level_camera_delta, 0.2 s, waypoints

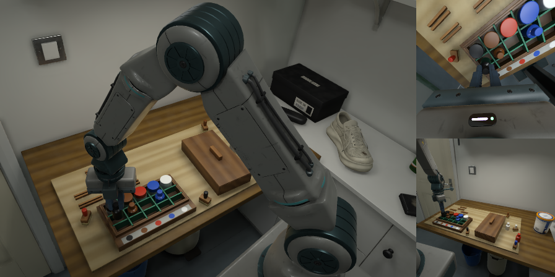R -182 687 510, 0 100 0, 99 0 10, 15. Base. Camera 787, 6 65 76, 100 -9 0

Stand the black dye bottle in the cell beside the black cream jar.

R500531500500501500497 B500500500
